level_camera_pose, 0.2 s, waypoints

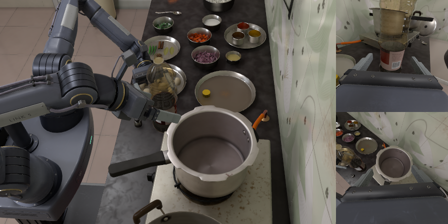R -65 627 565, 64 69 33, 60 -19 -78, 110. L -108 943 925, 38 14 -92, -93 0 -38, 110. Camera 1062, -5 75 66, 100 7 0
R484657391564569533560481422110 L473736481538514408407500462110

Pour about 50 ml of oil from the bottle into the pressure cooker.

R484657391564569533560482422110 L477737471538514408408500462110
